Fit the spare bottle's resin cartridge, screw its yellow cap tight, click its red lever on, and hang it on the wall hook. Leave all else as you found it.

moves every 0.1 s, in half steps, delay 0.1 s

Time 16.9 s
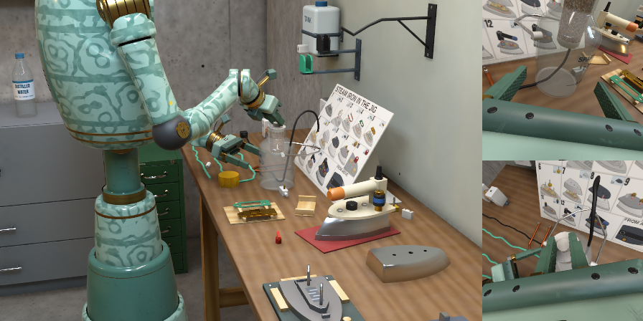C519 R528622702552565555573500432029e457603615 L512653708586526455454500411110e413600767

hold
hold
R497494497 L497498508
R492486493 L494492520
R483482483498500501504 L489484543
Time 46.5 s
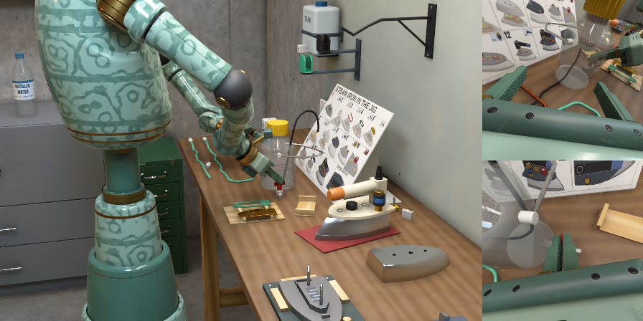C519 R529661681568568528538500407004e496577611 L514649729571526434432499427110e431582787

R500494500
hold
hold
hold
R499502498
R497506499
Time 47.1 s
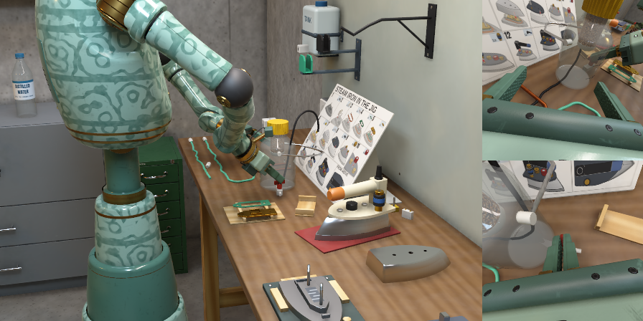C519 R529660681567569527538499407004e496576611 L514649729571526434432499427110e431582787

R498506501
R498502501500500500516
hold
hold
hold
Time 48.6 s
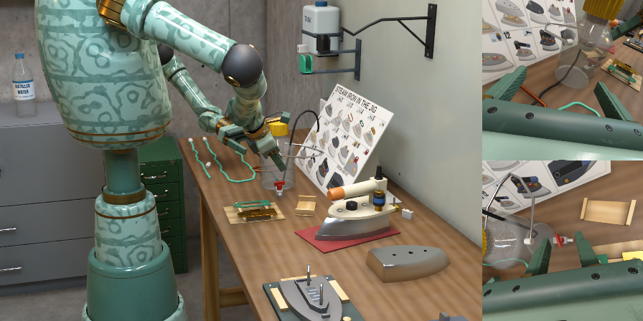C519 R531641671539584538513535407044e503555591 L514649728571526434432499427110e431582787

R554472545526518543500
R541488550517512527500
R527498538509506515500
R511502519
R504498505501502502500
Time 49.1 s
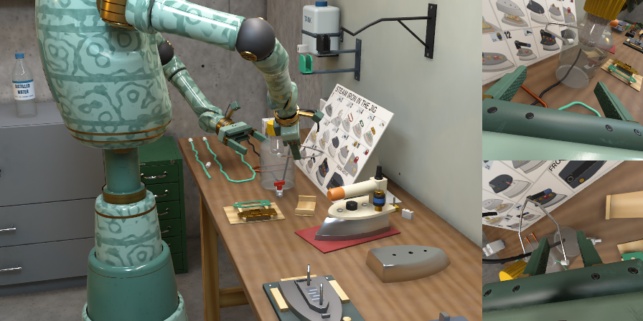C519 R541638681523585547494549413044e509547602 L514649729571526434432499427110e431582787

R499498498
hold
hold
R503508505500498500497
R505518511
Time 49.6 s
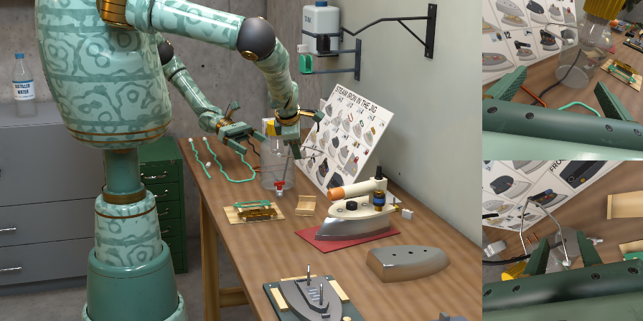C519 R541639682523585547494549413041e509547603 L514649728571526434432499427110e431582787

R507530519501498502492
R509538524501496502488
R506532523
R505522515500498500500e497520521
R503510505e497514508
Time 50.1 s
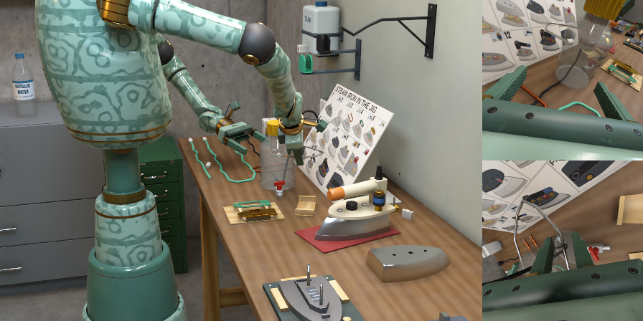C519 R543646687521585548496550413029e509552611 L514649729571526434432499427110e431582787

hold
hold
R500500500500500500470
hold
hold
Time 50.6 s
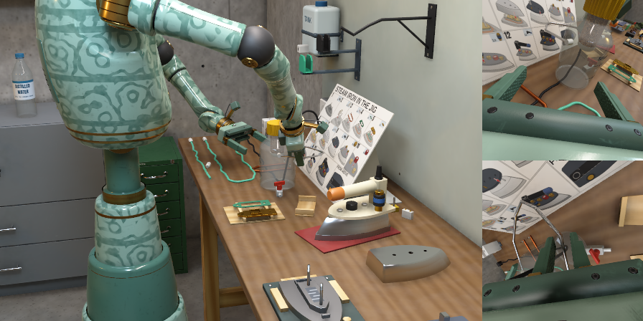C519 R543647687521585548496550413004e509552612 L514649729571526434432499427110e431582787

hold
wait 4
R497498499
hold
hold
R497494499500498491500
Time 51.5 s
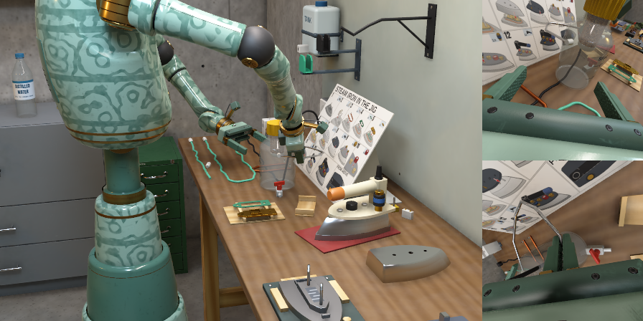C519 R543647687521585548496550413003e509552612 L514649728571526434432499427110e431582787

R498490501499498478500
R496484502501498464500e466562445
R501474502502500448500e448586436
R504466498502502433500e436594444
R500460500503500421500
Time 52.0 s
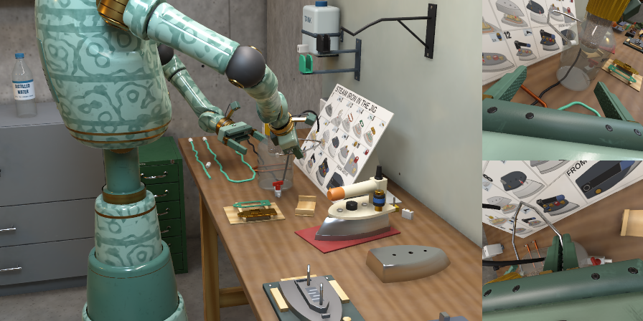C519 R543640687555568548518547413004e500567599 L514649728571526434432499427110e431582787

R493458499503500417500
R484460499503500417500
R476464500501500416500e436568505
R468468502501500416500e448556520
R461474502500498419500e455550532
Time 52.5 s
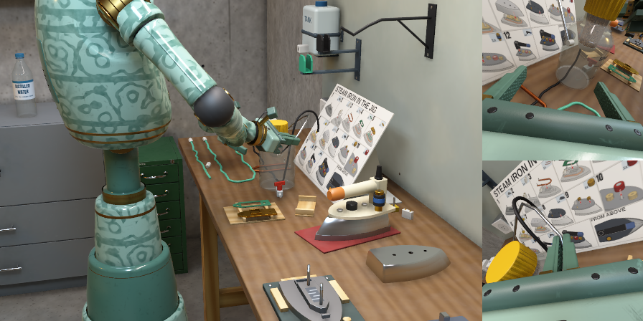C519 R538629686587509548545523414004e482587597 L514649728571526434432499427110e431582787

R457480502499498421500e458544544
R457486502499498432500e465536547
R464490503498498444500e475528545
R475486503498500461500
R485478500497500479500
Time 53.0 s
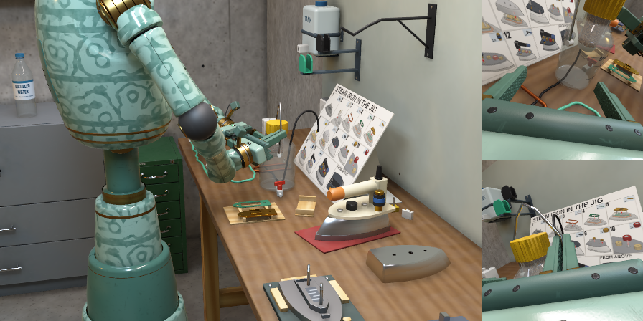C519 R530625687581466549551499414004e474595608 L514649728571526434432499427110e431582787

R495464494
R500450485501498497500
R501442469
R503442450502496499500
R507446435502494499500
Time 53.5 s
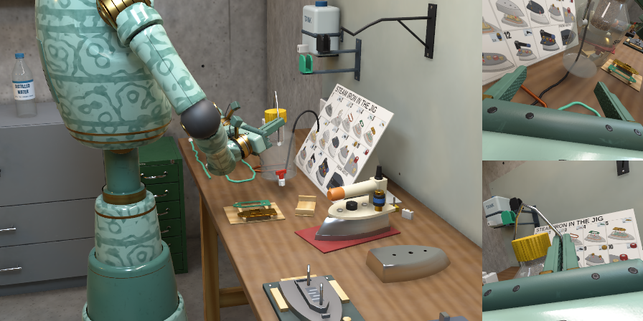C519 R530613680579465551553496415004e478589595 L514649729571526434432499427110e431582787

R511448424502494499500
R517446422503494501500e510442422
R522446424503494501500e509438430
R528444427502494499500
R532444432501494502500
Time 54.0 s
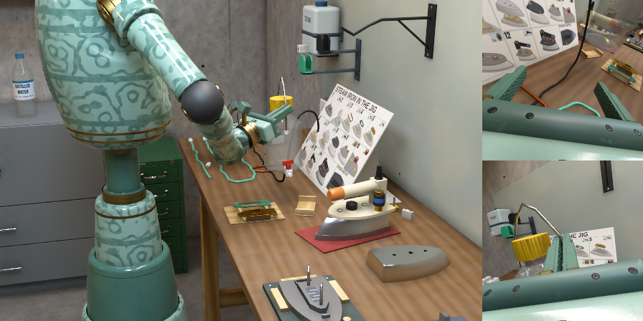C519 R536597658576466556559498419004e480573574 L514649729571526434432499427110e431582787

R538438434501494502500
R539438438501492502500
R544434442501492502500
R547432449501492502500
R545428459501492502500
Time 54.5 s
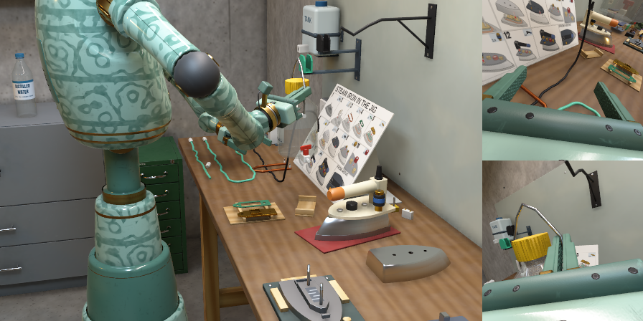C519 R546582644572469562565499424004e478555560 L514649728571526434432499427110e431582787

R541424465503492501500
R533424476503494501500
R522426485502496499500
R510440493
R502458499
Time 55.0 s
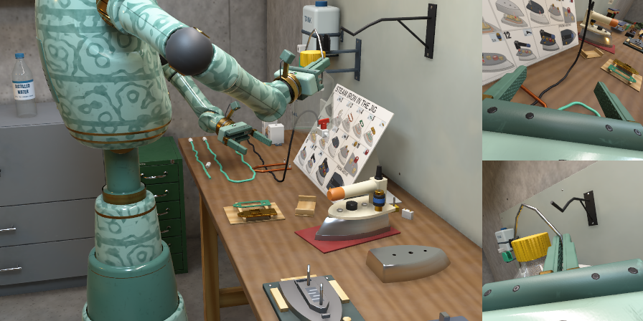C519 R554562638569469565568500427004e475545554 L514649728571526434432499427110e431582787

R499476503
hold
hold
R506498499
R520496500501500502500
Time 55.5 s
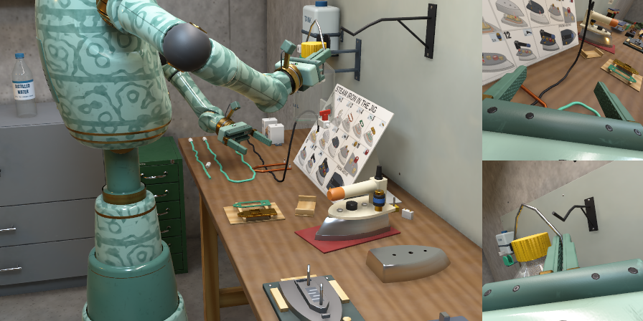C519 R555560638569468565568500427004e475544554 L514649728571526434432499427110e431582787

R537496498e518498511
R550496499500502500500
R557498500
R557500500
R552504502503504501500
